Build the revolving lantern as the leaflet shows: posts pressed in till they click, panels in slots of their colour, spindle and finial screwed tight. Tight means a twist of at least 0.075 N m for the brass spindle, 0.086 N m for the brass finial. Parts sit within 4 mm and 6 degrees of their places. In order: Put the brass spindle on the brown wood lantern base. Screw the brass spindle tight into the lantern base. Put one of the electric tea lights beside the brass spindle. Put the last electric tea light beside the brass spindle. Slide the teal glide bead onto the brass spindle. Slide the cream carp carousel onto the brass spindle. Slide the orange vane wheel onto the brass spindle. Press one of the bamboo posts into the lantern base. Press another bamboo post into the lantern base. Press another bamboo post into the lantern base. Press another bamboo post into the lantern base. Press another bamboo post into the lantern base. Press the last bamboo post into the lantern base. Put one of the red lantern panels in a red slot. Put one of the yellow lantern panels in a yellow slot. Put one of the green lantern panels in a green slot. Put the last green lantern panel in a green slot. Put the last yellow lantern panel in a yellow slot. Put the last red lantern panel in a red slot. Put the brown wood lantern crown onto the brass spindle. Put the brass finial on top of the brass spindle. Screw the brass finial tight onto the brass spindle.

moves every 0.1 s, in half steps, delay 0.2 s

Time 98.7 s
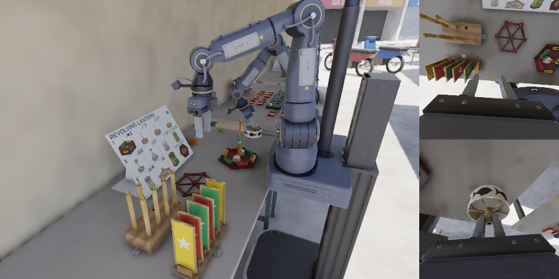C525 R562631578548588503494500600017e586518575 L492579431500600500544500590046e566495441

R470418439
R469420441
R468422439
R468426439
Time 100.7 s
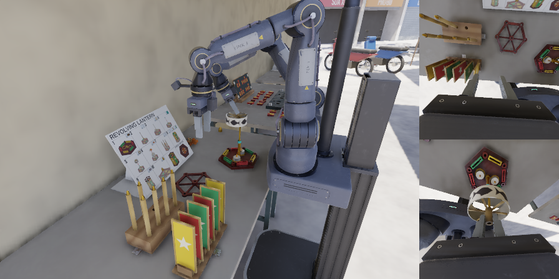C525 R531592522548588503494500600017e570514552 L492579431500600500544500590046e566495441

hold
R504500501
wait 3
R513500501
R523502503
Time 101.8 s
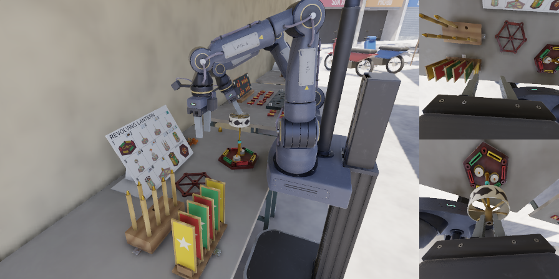C525 R535593523548588503494500600017e573512553 L492579431500600500544500590046e566495441

hold
R502500500
hold
R502502498
R502506498
R502510500
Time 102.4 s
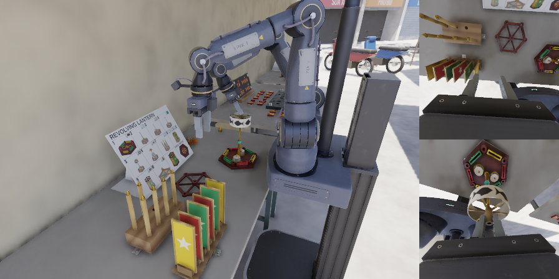C525 R536594523548588503494500600017e573512553 L492579431500600500544500590046e566495441

R502510502
R504508501
R504504499
hold
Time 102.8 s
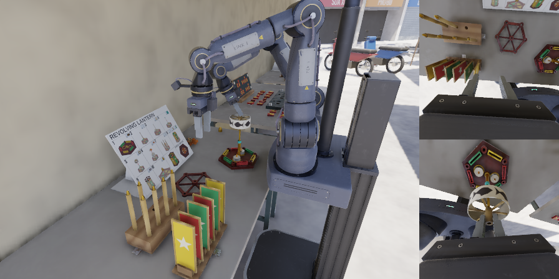C525 R535596523548588503494500600017e572513553 L492579431500600500544500590046e566495441

hold
R502518500
R502538502
R502550502
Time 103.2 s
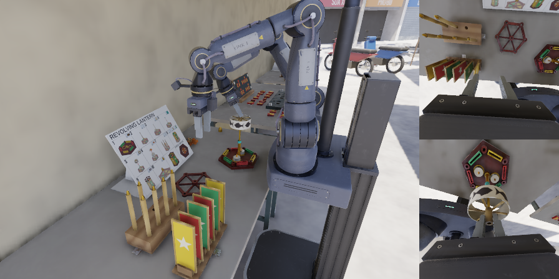C525 R536597523548588503494500600017e571513553 L492579431500600500544500590046e566495441

R502554500
R502554500
R502552500
R502554502
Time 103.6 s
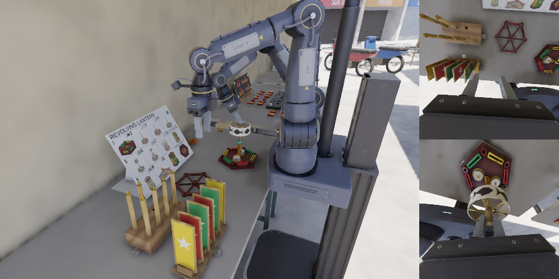C525 R536608523548588503494500600016e566517554 L492579431500600500544500590046e566495441

R502554500
R500546500
R500536502
R502520502
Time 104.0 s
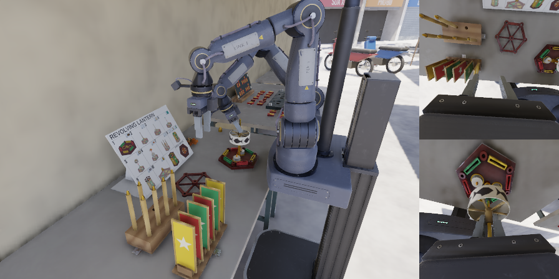C525 R536620523548588503494500600016e561522554 L492579431500600500544500590046e566495441

R502506500
hold
hold
R502498500500500500512
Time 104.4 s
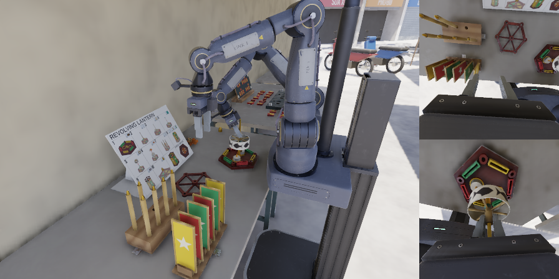C525 R536624523548588503494500600016e560523554 L492579431500600500544500590046e566495441

hold
hold
hold
hold
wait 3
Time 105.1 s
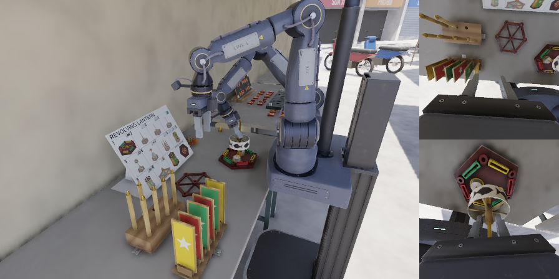C525 R536623523548588503494500600028e560523554 L492579431500600500544500590046e566495441

R494484501501500504510
R480472502501500506500
R451472509499500513500e503498505
R426484516498500519500e495508507
R417504535500500518500e485520507
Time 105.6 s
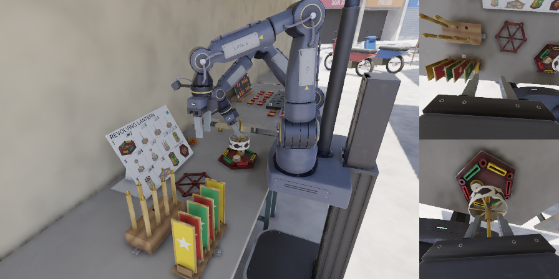C525 R530619524543590503494500600038e561522554 L492579431500600500544500590046e566495441

R419520549500500516500
R425530558499500515500
R426534565499500515500
R426536565499500515500
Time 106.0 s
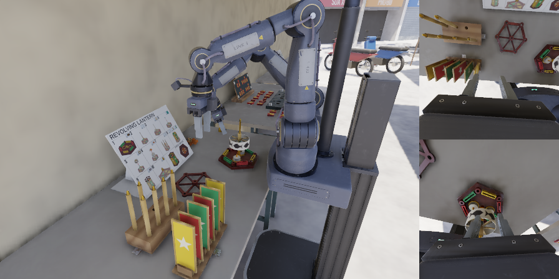C525 R512622533532595502494500600038e557527556 L492579431500600500544500590046e566495441

R430536564501500512500
R431538566501500514500
R431538566499500515500
R433538566499498515500
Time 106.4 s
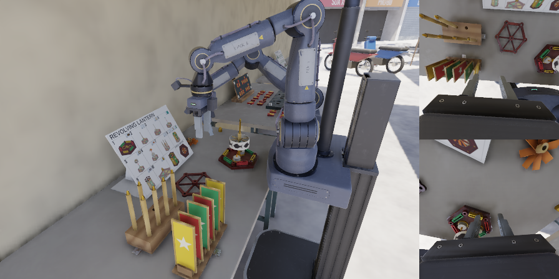C525 R496631548523597501495500600038e551537559 L492579431500600500544500590046e566495441

R435538568500498516500
R435540569500500516500
R436540571500500516500
R441538566500500516500
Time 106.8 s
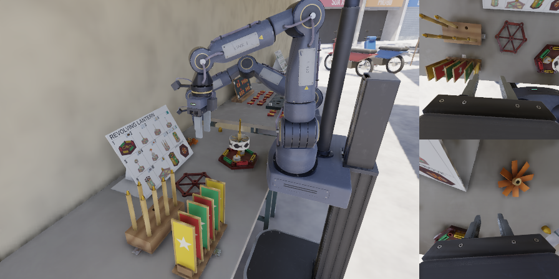C525 R481639563513599501494500600038e546550562 L492579431500600500544500590046e566495441

R447534559500500516500
R461526545501500514500
R472518533500500510500
R487508515
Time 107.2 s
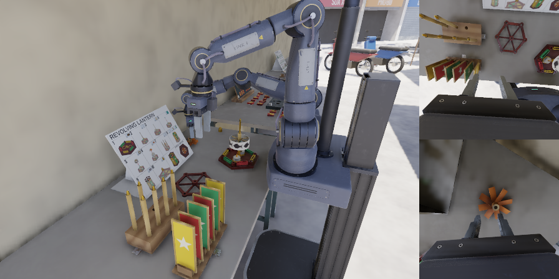C525 R470647576502600500494500600038e543564564 L492579431500600500544500590046e566495441

R497504505
hold
hold
hold
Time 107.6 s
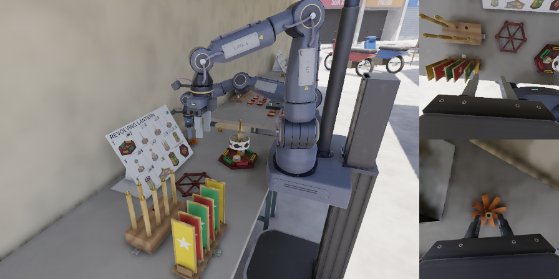C525 R468648578500600500494500600038e542567563 L492579431500600500544500590046e566495441

hold
R503498497
R502496498
hold
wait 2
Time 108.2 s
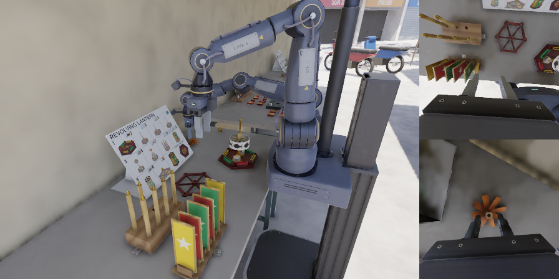C525 R468648578500600500494500600038e542567563 L492579431500600500544500590046e566495441

R504512499
R504526499
R504530499
R502524500
R502514500
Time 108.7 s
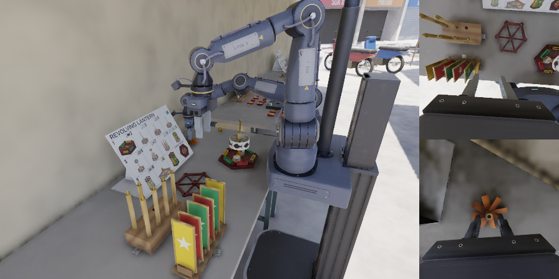C525 R468652578500600500494500600038e541570563 L492579431500600500544500590046e566495441

hold
hold
hold
R502498500500500500462
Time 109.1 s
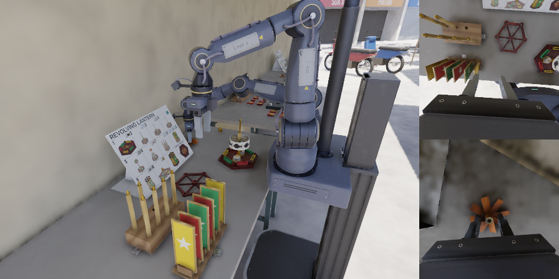C525 R468654578500600500494500600038e541571563 L492579431500600500544500590046e566495441

hold
hold
hold
hold
hold
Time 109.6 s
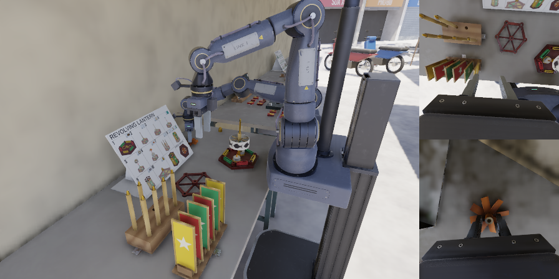C525 R468654578500600500494500600018e541571563 L492579431500600500544500590046e566495441

hold
hold
R509478494
R518456488
R531438475e529422520
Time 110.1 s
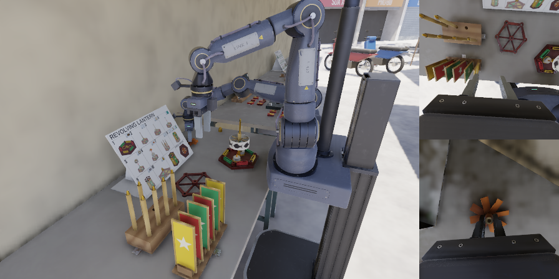C525 R468653577500600500494500600017e542569563 L492579431500600500544500590046e566495441

R545432461e538412522
R556424455
R559422452
R561424450
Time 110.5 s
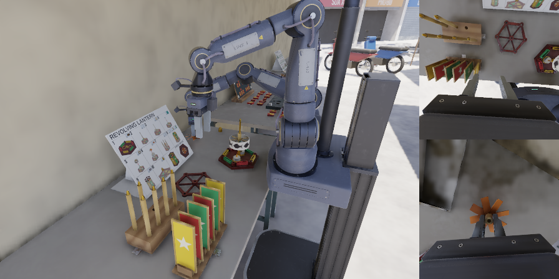C525 R477639570500600500494499600017e549549567 L492579431500600500544500590046e566495441

R563428449
R564432447
R568434446
R568438446
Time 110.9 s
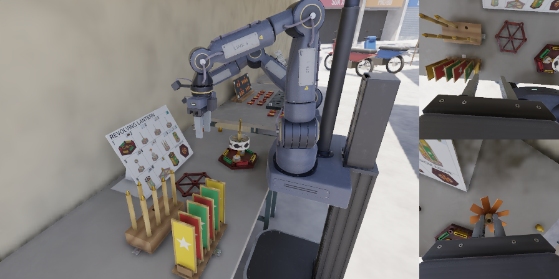C525 R490623559499600500494500600017e561530566 L492579431500600500544500590046e566495441

R570438444
R572442443
R573442441
R573442443e561456487
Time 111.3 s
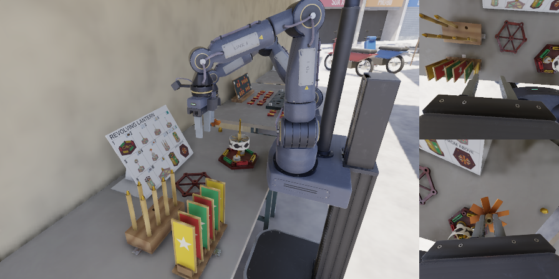C525 R505610547499600500494500600017e574517563 L492579431500600500544500590046e566495441

R573440441e563460486
R573442443
R572448443
R572464443
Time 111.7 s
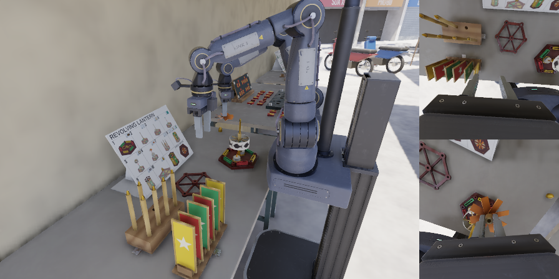C525 R520598535500600500494500600017e588507559 L492579431500600500544500590046e566495441

R568482446
R550500458
R529512475
R514510491
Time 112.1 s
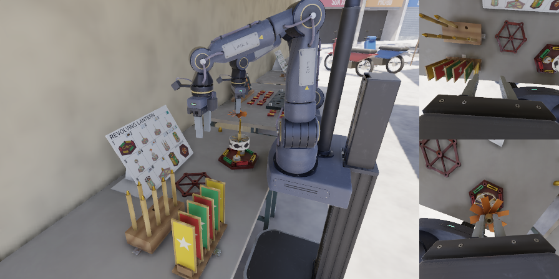C525 R534594524500600501494499600017e598502555 L492579431500600500544500590046e566495441

R505502497
hold
hold
R502500500
R502504502
